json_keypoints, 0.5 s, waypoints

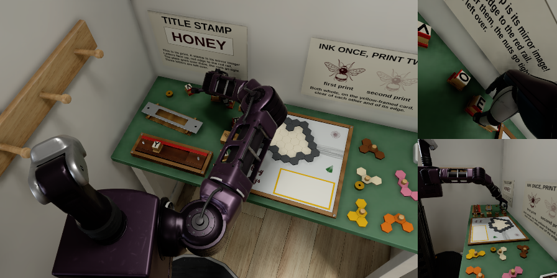R 636 -194 38, -3 -14 -99, 97 -25 0, 27, tips 13 12 105, 12 66 105, 6 37 62, -8 34 56, -18 33 50. Base. Camera -140 -249 980, 54 11 -84, 4 -99 -10
{"arm": {"points": [640.1, -177.7, 157.1, 613.3, -188.2, 38.2, 658.9, -200.0, 38.3], "thumb": [12.7, 11.6, 104.8], "index": [12.5, 65.8, 105.5], "middle": [5.5, 36.9, 62.1], "ring": [-8.2, 33.8, 55.8], "little": [-17.6, 33.0, 50.4]}, "base": [0.0, 0.0, 0.000]}

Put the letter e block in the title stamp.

{"arm": {"points": [639.8, -178.9, 139.8, 619.1, -190.9, 20.9, 652.8, -199.5, 21.0], "thumb": [12.8, 20.0, 104.8], "index": [12.5, 55.8, 105.5], "middle": [5.5, 36.9, 62.2], "ring": [-8.2, 33.5, 55.6], "little": [-17.9, 33.5, 49.9]}}
